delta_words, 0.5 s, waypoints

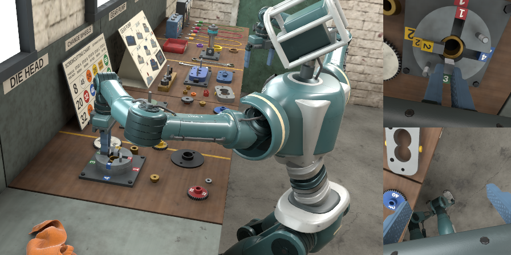R 339 580 1739, 0 100 0, 88 0 47, 110. L -201 683 1128, -1 100 -1, -15 -1 -99, 12. Base. Camera 760, 4 47 88, 100 -9 0

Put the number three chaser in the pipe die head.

R right 0 L down 14 away 1 tipaway 0 close 12 B500500500
